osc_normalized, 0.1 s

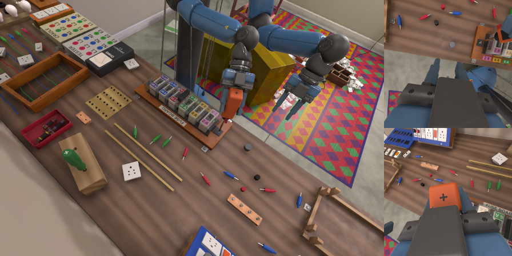R 598 225 1042, 76 0 -65, 1 -100 0, 46. L 554 407 1032, 37 -21 -91, -49 -87 0, 40. Base. Camera 1002 108 1529, -53 1 -85, -16 98 11

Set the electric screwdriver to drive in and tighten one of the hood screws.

[0.000, 0.000, 0.000, 0.000, 0.000, 0.000, 0.23, 0.000, 0.000, 0.000, 0.000, 0.000, 0.000, 0.15, 0.000, 0.000, 0.000]
